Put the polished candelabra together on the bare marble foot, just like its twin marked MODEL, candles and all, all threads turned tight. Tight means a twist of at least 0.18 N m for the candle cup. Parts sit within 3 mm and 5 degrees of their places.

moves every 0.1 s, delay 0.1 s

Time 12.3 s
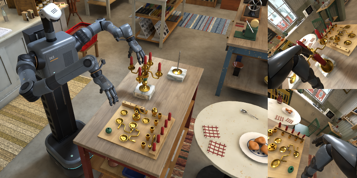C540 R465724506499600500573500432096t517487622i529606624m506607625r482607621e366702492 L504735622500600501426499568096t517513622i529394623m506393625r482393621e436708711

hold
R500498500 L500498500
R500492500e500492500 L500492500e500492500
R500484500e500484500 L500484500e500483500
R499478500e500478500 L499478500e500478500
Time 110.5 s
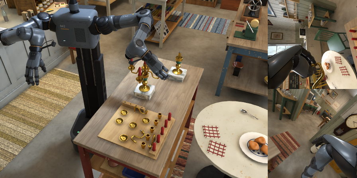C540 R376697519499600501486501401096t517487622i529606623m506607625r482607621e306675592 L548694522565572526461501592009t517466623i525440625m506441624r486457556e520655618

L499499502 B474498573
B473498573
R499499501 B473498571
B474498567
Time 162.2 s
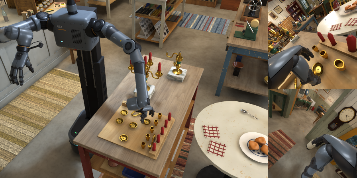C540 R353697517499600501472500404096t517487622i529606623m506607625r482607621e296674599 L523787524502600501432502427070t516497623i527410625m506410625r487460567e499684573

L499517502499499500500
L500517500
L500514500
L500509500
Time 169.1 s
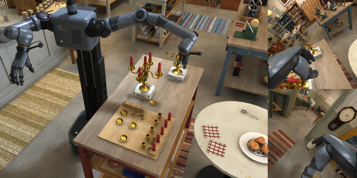C540 R353697517499600501472500404096t517487622i529606623m506607625r482607621e296674599 L585718578501600499479499402031t517477624i526429625m506429625r487460566e515651612

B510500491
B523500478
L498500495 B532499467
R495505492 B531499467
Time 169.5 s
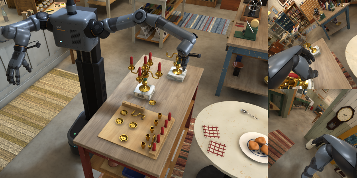C540 R347696515499600500469499405096t517487622i529606623m506607625r482607621e293674596 L581718567501600498476498403031t517477624i526429625m506429625r487460566e513651605

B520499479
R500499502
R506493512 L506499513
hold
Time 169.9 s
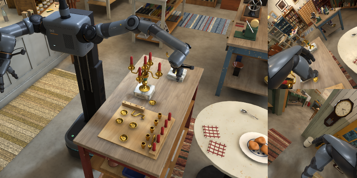C540 R333699505500600502463502407096t517487622i529606623m506607625r482607621e286674596 L570717544502600500470500405031t517477624i526429625m506429625r487460566e506651588

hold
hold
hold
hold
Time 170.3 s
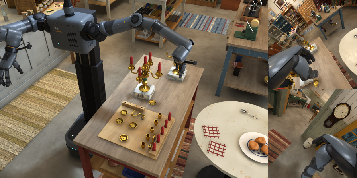C540 R338695511499600500464499407096t517487622i529606623m506607625r482607621e287674595 L575718552501600498471498404031t517477624i526429625m506429625r487460566e506651590

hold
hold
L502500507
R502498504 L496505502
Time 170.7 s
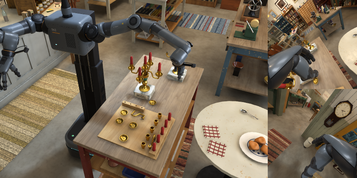C540 R336697509499600501464501407096t517487622i529606623m506607625r482607621e287674595 L573718549501600499471499404031t517477624i526429625m506429625r487460566e506651589

L488512495500498500500
R497503496 L480519491501494500500
L474526490501490500500
L469533491500484500500
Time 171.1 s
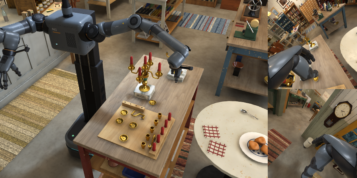C540 R336697509499600501464501407096t517487622i529606623m506607625r482607621e287674595 L567724547501600499477499403031t517477624i526429625m506429625r487460566e506651589

L465537491500478500500
L462540490500475501500
L460541488500475501500
L460541487501475500500
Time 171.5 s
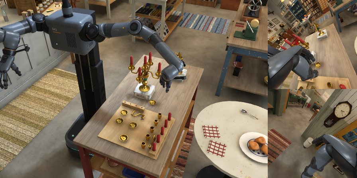C540 R336697509499600501464500407096t517487622i529606623m506607625r482607621e287674595 L551741543501600499510499401031t517477624i526429625m506429625r487460566e506657583

L460542487501475500500
L461542488500474501500
L462542490499475501500
L465541491499476501500
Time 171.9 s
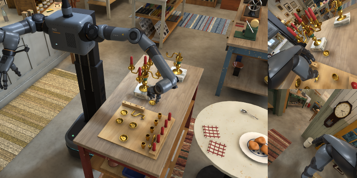C540 R336697509499600501464500407096t517487622i529606623m506607625r482607621e287674595 L533760538500600500547500412031t517477624i526429625m506429625r487460566e506666577

L468539491500478501500
L473535492500481500500
L478532493499485500500
L484527495499490500500
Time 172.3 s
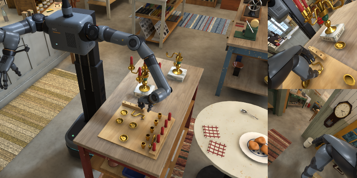C540 R336697509499600501464500407096t517487622i529606623m506607625r482607621e287674595 L520777534500600500573501431031t517477624i526429625m506429625r487460566e505675574

L489522497499495500500
L494517498499497500500e497510495
R500500500 L497512499e497507494
hold
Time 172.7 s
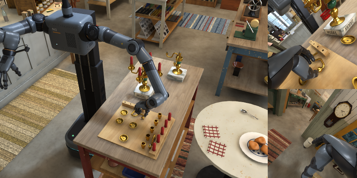C540 R336697509499600501464500407096t517487622i529606623m506607625r482607621e287674595 L516786533499600500578500437031t517477624i526429625m506429625r487460566e504681571

L500501500
L500500501
hold
hold
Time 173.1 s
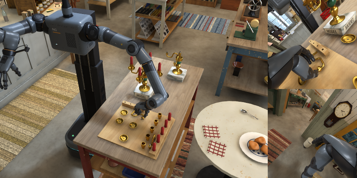C540 R336697509499600501464500407096t517487622i529606623m506607625r482607621e287674595 L516787533499600499578500437031t517477624i526429625m506429625r487460566e503682571

hold
L502505501
L504510502
L504514502501500501500
L502516501
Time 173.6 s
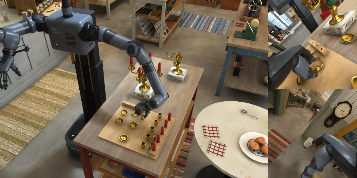C540 R336697509499600501464500407096t517487622i529606623m506607625r482607621e287674595 L517789533499600500578500437031t517477624i526429625m506429625r487460566e503684570

L501514501
L500509500
L500504500
hold
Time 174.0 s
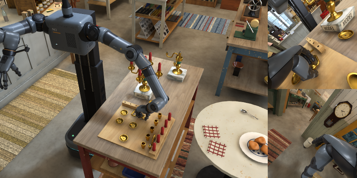C540 R336697509499600501464500407096t517487622i529606623m506607625r482607621e287674595 L517795533498600500578502437031t517477624i526429625m506429625r487460566e501691569

hold
L500500500
Lt500496500i500502500m500503500
Lt500494500i500505500m500505500
Lm500505500
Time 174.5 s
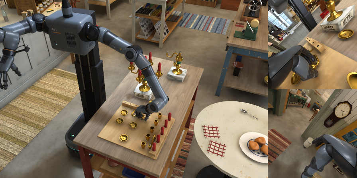C540 R336697509499600501464500407096t517487622i529606623m506607625r482607621e287674595 L517795533499600500578501437030t517477624i526430625m506430625r487460566e501691569

Lt500495500i500505500m500505500
Lt500496500i500505500m500505500
Lt500496500i500505500m500505500
Lt500495500i500505500m500505500
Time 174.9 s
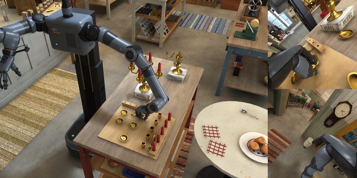C540 R336697509499600501464500407096t517487622i529606623m506607625r482607621e287674595 L517795533499600500578501437018t517470624i525436625m506436625r487460566e501691569

Lt500500499i500503500m500503500
Lt501491497i500504499m500504498r500500499
Lt502482494i499507497m500507496r500500497
Lt503475491i499510496m500509495
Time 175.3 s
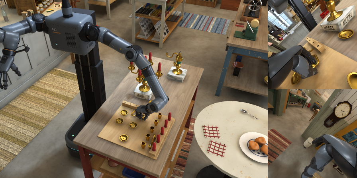C540 R336697509499600501464500407096t517487622i529606623m506607625r482607621e287674595 L517795533499600500578501437014t517469624i525439625m506440625r487460566e501691569

Lt502478492i499512496r500500497
L500498500i499513495r500500497
L499492500m500508497r500500497
L499484500r500500497
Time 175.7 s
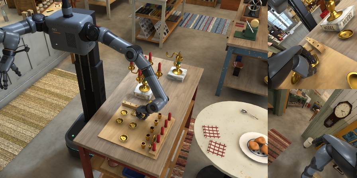C540 R336697509499600501464500407096t517487622i529606623m506607625r482607621e287674595 L517795533498600500578501437010t517466623i525438625m506441623r487460563e501691569

L501472498498499500500r500500497
L504462496496497502500
L510457493491493506500
L516456489486490510500t503480493r500499498
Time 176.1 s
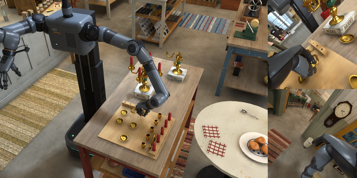C540 R336697509499600501464500407096t517487622i529606623m506607625r482607621e287674595 L518784532498600497579500439009t516465623i525438624m506441624r487460559e504680572

L521455486482488511500
L522455484479486511500
L522456483477485511500r500498499
L522457482476485509500
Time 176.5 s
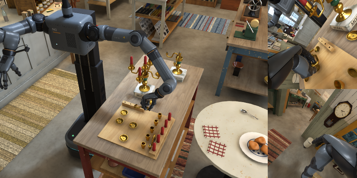C540 R336697509499600501464500407096t517487622i529606623m506607625r482607621e287674595 L525764525485594470589499453009t516465623i525438624m506441624r487459557e508669580

L523458481476485507500
L522459481476486507500
L521461482477486505500
L520464482478487503500
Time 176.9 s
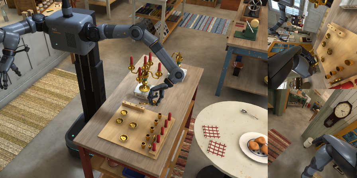C540 R336697509499600501464500407096t517487622i529606623m506607625r482607621e287674595 L535744516484575436597499474009t516465623i525438624m506441624r486457556e508662585

L517468484482490502500
L515473486487492501500
L512478489492495501500
L508483491495498500500
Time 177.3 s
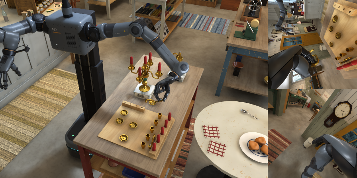C540 R336697509499600501464500407096t517487622i529606623m506607625r482607621e287674595 L543729508493555417599498490009t516465623i525438624m506441624r486457556e508658586

L504490495498499500500
hold
hold
hold
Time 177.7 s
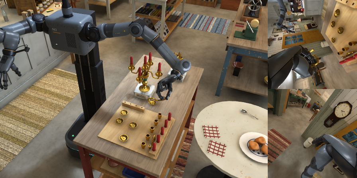C540 R336697509499600501464500407096t517487622i529606623m506607625r482607621e287674595 L545724505495552415600498492009t516465623i525438624m506441624r486457556e508658586

B499500503
B495500512
B489500524
L503500504 B484499536
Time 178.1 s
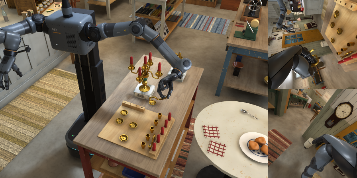C540 R340698508500600501466501406096t517487622i529606623m506607625r482607621e288674594 L549724510497552415600498495009t516465623i525438624m506441624r486457556e509658589

R505497504 Lt504480492i499514495 B479499544
B474499552
L501499503 B470499558
B469499564
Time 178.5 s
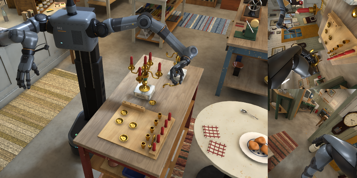C540 R367697511499600501482501402096t517487622i529606623m506607625r482607621e300674587 L573725547510552415599498511009t517465623i525438624m506441624r486457556e519658615

B468498569
B467498572
B467498571
B468498567
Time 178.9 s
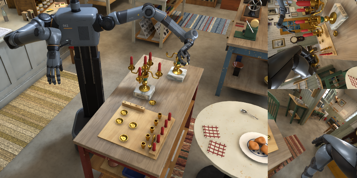C540 R402697522499600501504501400096t517487622i529606623m506607625r482607621e319674582 L594725603529552420594498533009t517465623i525438624m506441624r486457556e527658656

B471499563
B474499556
B478499547
B483500537
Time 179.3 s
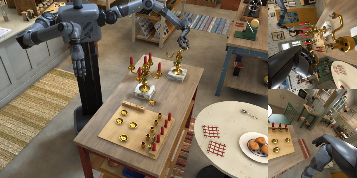C540 R429697538499600500523500403096t517487622i529606623m506607625r482607621e337674580 L603725654544552426587498550009t517465623i525438624m506441624r486457556e526658695

L500500497 B489500524
R499501497 L500500496 B495500513
R498502496 L499499495
L499499495
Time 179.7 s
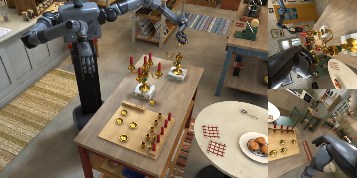C540 R436697544499600500529500404096t517487622i529606623m506607625r482607621e344674581 L603725670548552429583498555009t517465623i525438624m506441624r486457556e524658710

hold
hold
hold
hold
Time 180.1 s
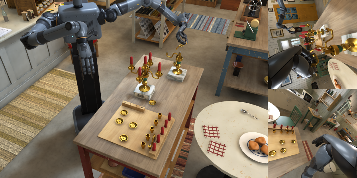C540 R436697543499600500529500404096t517487622i529606623m506607625r482607621e344674581 L603724669548552429583498555009t517465623i525438624m506441624r486457556e524658710

hold
R499500499
hold
hold
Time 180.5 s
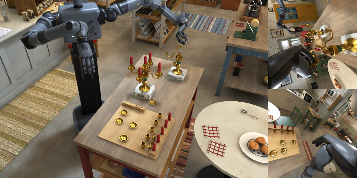C540 R437697543499600500529500404096t517487622i529606623m506607625r482607621e345674581 L603725670548552430583498556009t517465623i525438624m506441624r486457556e523658710

L500492501499499499500
L500483502498498499500
L499472506495496496500t504481493
L499468513492493493500
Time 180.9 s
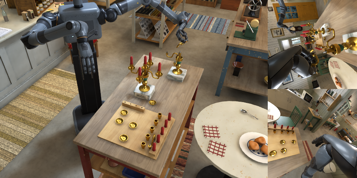C540 R437697544499600500529500404096t517487622i529606623m506607625r482607621e345674581 L603720670551549429582498557009t517465623i525438624m506441624r486457556e522655711

L500483527490490490500
L502505538488489488500
L502531532488488487500
L502549518489488487500
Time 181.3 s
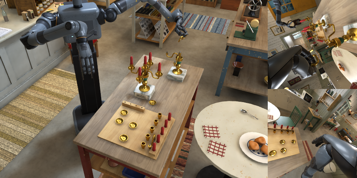C540 R436697543499600500529500404096t517487622i529606623m506607625r482607621e344674581 L604715683567529432572496569009t517466623i525438624m506442624r486457556e519649713

L501552507491489488500
L499546502493490489500
L498537500495493491500
R498500500 L498529500497495494500
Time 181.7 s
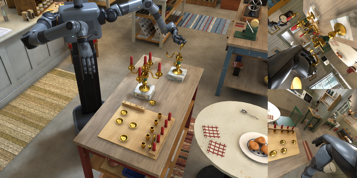C540 R437697543499600500529500404096t517487622i529606623m506607625r482607621e344674581 L605736686580508440560495580009t517466623i525438624m506442624r486457556e525662711

L499520501498497497500
L500513500
L500507499
hold
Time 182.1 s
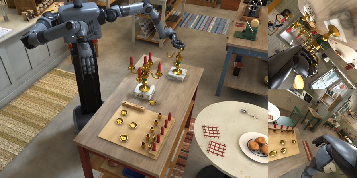C540 R437697544499600500529500404096t517487622i529606623m506607625r482607621e344674581 L605743687582503443558495582009t517466623i525438624m506442624r486457556e527671709

hold
hold
hold
hold
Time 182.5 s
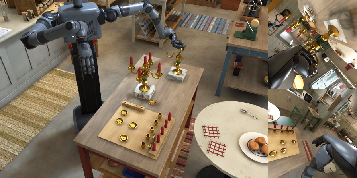C540 R437697543499600500529500404096t517487622i529606623m506607625r482607621e344674581 L605743686582503443557494582009t517466623i525438624m506442624r486457556e527672709

L500501499
L500503498
L499505497
L499506497
L499504499500499500500
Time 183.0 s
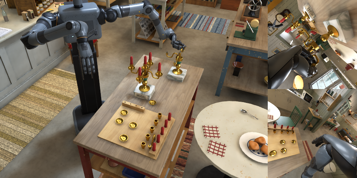C540 R437697543499600500529500404096t517487622i529606623m506607625r482607621e345674581 L605745686582503443557495582009t517466623i525438624m506442624r486457556e527673709

hold
hold
hold
L500501500498500500500t502481493i499515494m500507497
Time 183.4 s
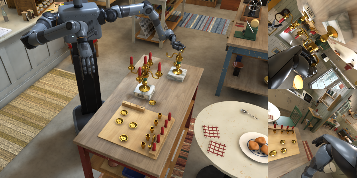C540 R437697544499600500529500404096t517487622i529606623m506607625r482607621e344674581 L605746685582503443557495582009t517466623i525438624m506442624r486457556e527673709

L500503500
L499503500498500500500
L499502501
hold
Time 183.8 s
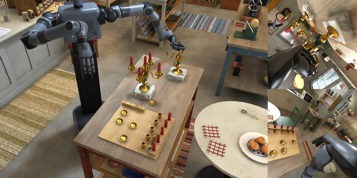C540 R437697543499600500529500404096t517487622i529606623m506607625r482607621e344674581 L605747685582502443557497582009t517466623i525438624m506442624r486457556e527675709

L500501500
hold
L500501500
L500501500
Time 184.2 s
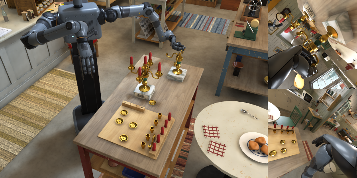C540 R437697543499600500529500404096t517487622i529606623m506607625r482607621e344674581 L605748685582502443557497582009t517466623i525438624m506442624r486457556e527676709

L500501499
hold
L499500500
L499500501
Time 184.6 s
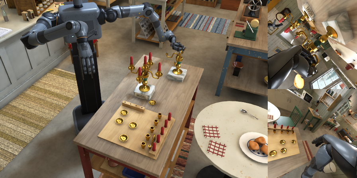C540 R437697543499600500529500404096t517487622i529606623m506607625r482607621e344674581 L605748685582502443557497582009t517466623i525438624m506442624r486457556e527677709

hold
hold
hold
L500500500
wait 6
L498501500500497500500
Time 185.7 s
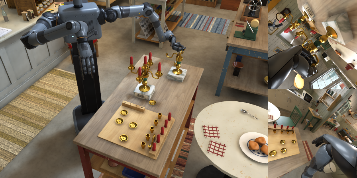C540 R437697543499600500529500404096t517487622i529606623m506607625r482607621e344674581 L605748685582502443557497582009t517466623i525438624m506442624r486457556e527677709

L496502500499495500500
L496502500
L498502500499498500500
L498503500
